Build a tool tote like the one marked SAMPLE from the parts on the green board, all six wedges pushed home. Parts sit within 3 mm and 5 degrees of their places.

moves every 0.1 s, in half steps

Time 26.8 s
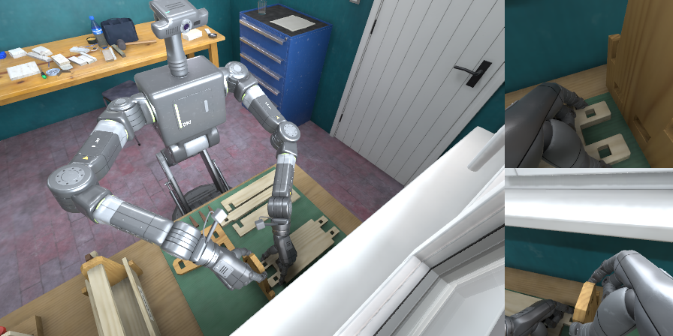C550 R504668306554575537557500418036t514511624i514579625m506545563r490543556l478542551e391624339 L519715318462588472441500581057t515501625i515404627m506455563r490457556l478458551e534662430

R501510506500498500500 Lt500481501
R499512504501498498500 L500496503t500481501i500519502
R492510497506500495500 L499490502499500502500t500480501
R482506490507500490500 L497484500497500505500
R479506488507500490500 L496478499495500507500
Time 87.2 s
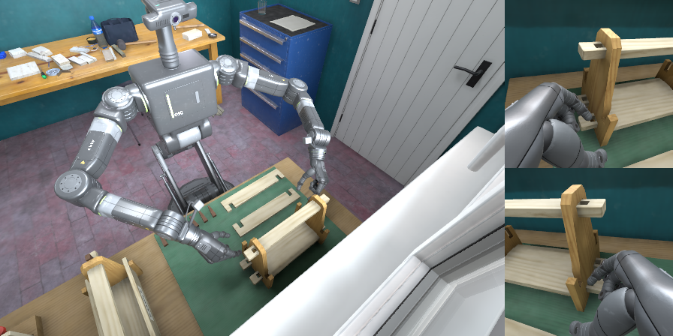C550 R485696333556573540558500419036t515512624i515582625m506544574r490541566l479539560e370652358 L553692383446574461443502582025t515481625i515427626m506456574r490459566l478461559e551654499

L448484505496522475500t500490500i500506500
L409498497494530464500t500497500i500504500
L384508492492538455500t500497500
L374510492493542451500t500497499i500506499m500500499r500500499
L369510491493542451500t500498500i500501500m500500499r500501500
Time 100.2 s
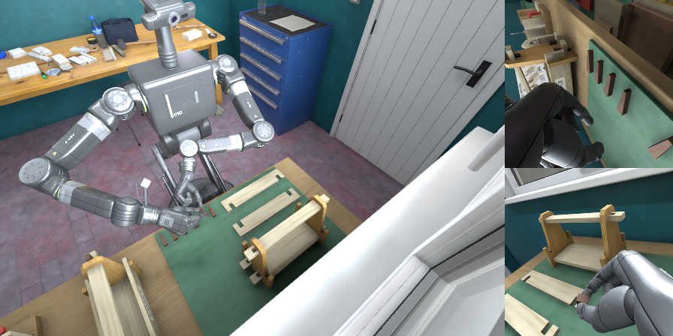C550 R458682352559562552574485434000t515536624i516558625m507545562r490543556l478541551e339651370 L447699370554563444578486561014t515474625i515433625m507457574r490459566l479461560e511671441

R536532432457530492500 L456532511516494543500
R544520441466522493500 L473530508510498527500
R555516443473516496500e549530483 L484528506506500516500
R571512437481514496500 L494526505501500508500
R585512431485512497500 L500518503
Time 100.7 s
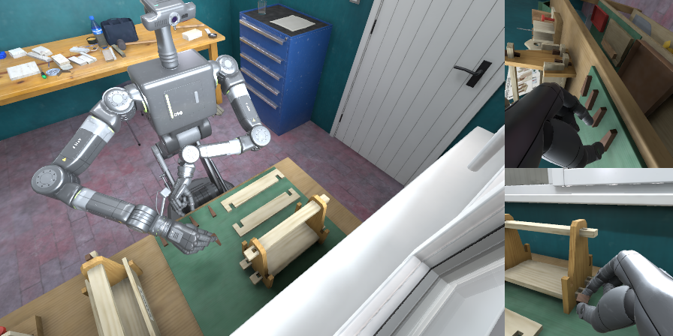C550 R470689333569569521560462430000t515536624i516558625m507545562r490543556l478541551e350656366 L438708372538579452578500562014t515474625i515433625m507457574r490459566l479461560e508679445

R595510425485510497500 L500508503
R595510427487510498500
R593510433487510498500
R585508445488508499500
R570512466491506499500
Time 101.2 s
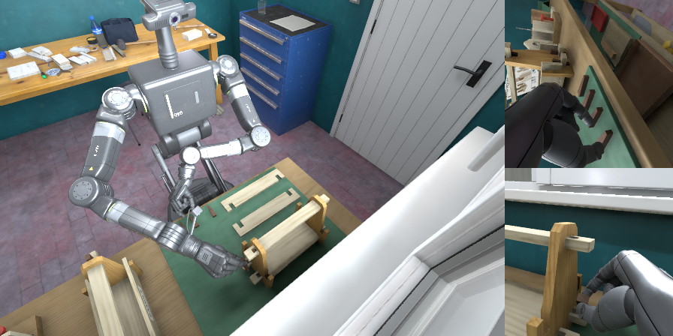C550 R492691317572569509554453430000t515536624i516558625m507545562r490543556l478541551e376662361 L439709372538579452578500562014t515474625i515433625m507457574r490459566l479461560e508679446

R552512485
R532512500497504500500
R517504504
R507504505
hold
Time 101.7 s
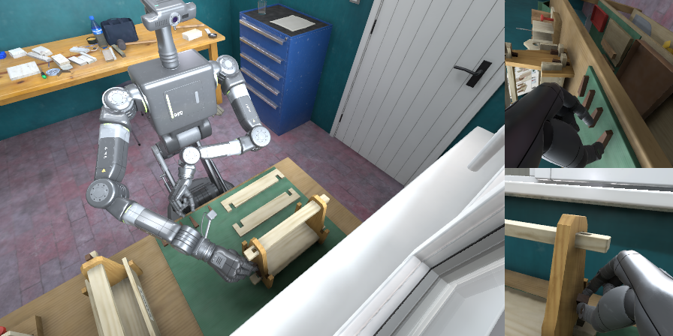C550 R502694314572569505552451430000t515536624i516558625m507545562r490543556l478541551e385665362 L438709372538579452578500562014t515474625i515433625m507457574r490459566l479461560e508679446

L502498501
hold
hold
R500502507 L503502500
R499508509 L504506498
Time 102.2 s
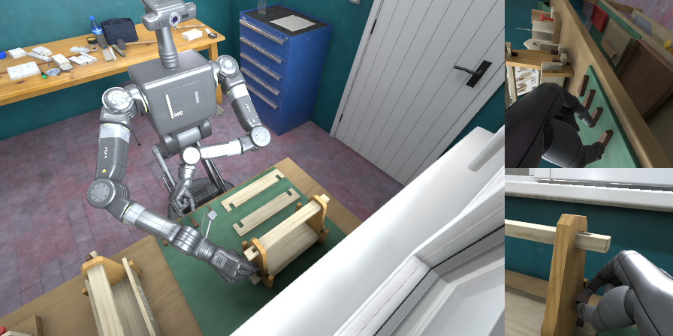C550 R502695314572569505552451430000t515536624i516558625m507545562r490543556l478541551e385666362 L439710371538579452578500562014t515474625i515433625m507457574r490459566l479461560e508679446

R499512509 L507512493
R497508508 L510516490
R497506508500500503500 L510518490
R497502508505502506500 L509516491
R500498503514500512500 L509512494
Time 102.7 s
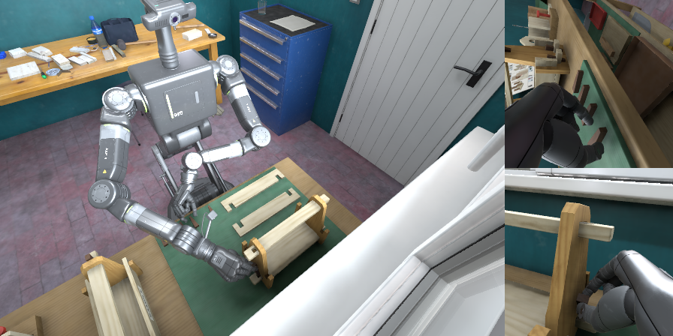C550 R501697315571570505552453429000t515536624i516558625m507545562r490543556l478541551e385668363 L441714369538579452578500562014t515474625i515433625m507457574r490459566l479461560e508680447

R504496498520500517500 L507508497
R509492491523500519500
R510496492525500520500
R510494490525500520500
R510498490525500520500 L499498502
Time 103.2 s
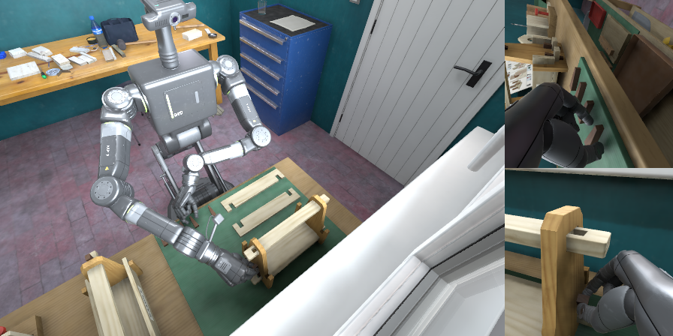C550 R502697313560577519558474422001t515536624i516558625m507545562r490543556l478541551e392660361 L442715368538579452578500562014t515474625i515433625m507457574r490459566l479461560e509681447

R511500488525500520500
R511504488521500519500
R510506492516500516500
R508510496509500511500
R504514498
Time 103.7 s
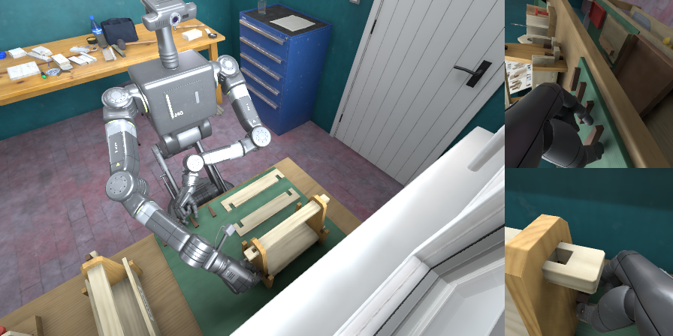C550 R505699311547581535560500420001t515536624i516558625m507545562r490543556l478541551e405655362 L441715368538579452578500562014t515474625i515433625m507457574r490459566l479461560e508681447

R503518500498500499500
R502520501498500496500t502510497l500501500
R502520504501502496500
R502512504
hold
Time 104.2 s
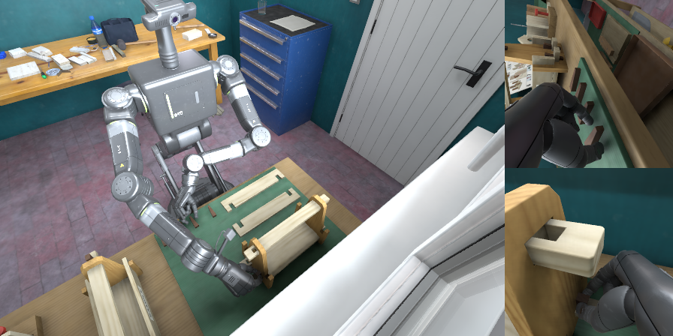C550 R505704310549580535559499419001t516536624i516558625m507545562r490543556l478542551e407658363 L441715368538579452578500562014t515474625i515433625m507457574r490459566l479461560e508681447

hold
Rt500507498i501492497 Lt500496500i500502500
Rt500502499i500497499 Lt500494500i500504500
Rt500499500i500501500 Lt500494500
Rt500499500i500501500 Lt500494500i500504500
Rt500498500i500502500 Lt500495500i500504500
